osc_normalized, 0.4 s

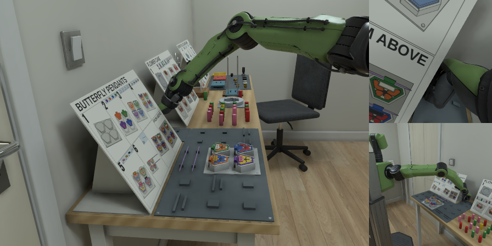R 453 -661 -1, 7 12 -99, 86 -50 0, 0, tips 18 34 106, 19 56 108, 7 44 66, -10 41 58. Base. Camera 658 392 421, -28 -90 -32, -95 31 -6

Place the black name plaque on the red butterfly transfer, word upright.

[0.002, 0.002, 0.178, 0.000, 0.000, 0.000, 1.00, 0.000, 0.000, 0.000, 0.000, 0.000, 0.000, 0.000, 0.000, -0.009, 0.000, 0.004, -0.007, 0.000, 0.000, 0.000]
